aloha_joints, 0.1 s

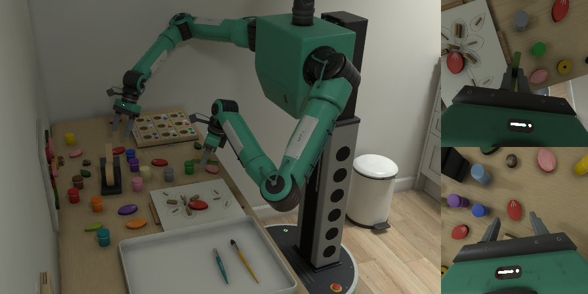R joints 84 62 -107 100 -105 44 17, 635 -353 84, 39 19 -90, 45 -89 0, 66. L joints 45 25 -72 127 -144 98 53, 421 11 96, 30 -18 -94, -53 -85 -1, 13. Torso joints 679. Base. Camera 957 1387 936, -35 -81 -47, -92 40 1
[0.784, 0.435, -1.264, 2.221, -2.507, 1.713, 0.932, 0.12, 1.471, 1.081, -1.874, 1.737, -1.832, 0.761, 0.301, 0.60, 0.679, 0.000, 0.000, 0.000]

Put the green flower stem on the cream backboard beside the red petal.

[0.783, 0.513, -1.263, 2.264, -2.519, 1.728, 1.070, 0.00, 1.472, 1.082, -1.874, 1.738, -1.832, 0.762, 0.301, 0.60, 0.679, 0.000, 0.000, 0.000]
